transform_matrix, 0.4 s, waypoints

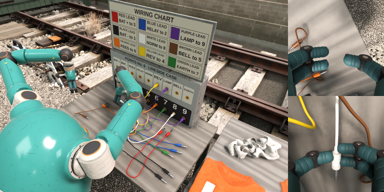R 550 102 874, -1 0 -100, -99 11 1, 5, tips 0 -11 127, 12 10 129, -12 11 130. L 377 339 973, -1 0 -100, 57 82 -1, 22, tips 0 20 130, 12 -19 131, -12 -19 130. Base. Camera -146 -602 1705, 63 48 -62, 62 -79 1
right matrix: -0.112 -0.994 -0.012 0.550 -0.994 0.112 -0.005 0.102 0.006 0.011 -1.000 0.874; gripper: 0.005; thumb: 0.000 -0.011 0.127; index: 0.012 0.010 0.129; middle: -0.012 0.011 0.130
left matrix: -0.819 0.573 -0.009 0.377 0.573 0.819 -0.001 0.339 0.007 -0.006 -1.000 0.973; gripper: 0.022; thumb: 0.000 0.020 0.130; index: 0.012 -0.019 0.131; middle: -0.012 -0.019 0.130
base: 0.000 0.000 0.000

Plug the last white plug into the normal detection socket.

right matrix: -0.497 -0.868 -0.009 0.541 -0.868 0.497 0.000 0.071 0.005 0.008 -1.000 0.958; gripper: 0.000; thumb: 0.000 0.010 0.111; index: 0.012 -0.009 0.117; middle: -0.012 -0.010 0.116
left gripper: 0.021; middle: -0.012 -0.019 0.131
